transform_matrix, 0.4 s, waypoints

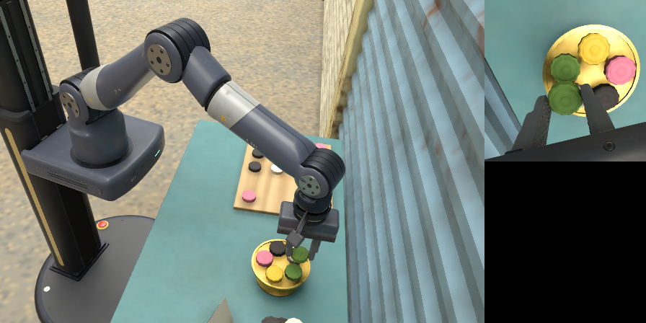R 656 -135 106, 0 1 -100, -98 -21 0, 36. Base. Camera 699 -669 792, -25 71 -65, 93 37 5
matrix: 0.206 -0.979 -0.002 0.656 -0.979 -0.206 0.011 -0.135 -0.011 0.000 -1.000 0.106; gripper: 0.036
base: 0.000 0.000 0.000

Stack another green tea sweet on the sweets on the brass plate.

matrix: 0.206 -0.979 -0.003 0.656 -0.979 -0.206 0.011 -0.133 -0.012 0.000 -1.000 0.098; gripper: 0.034
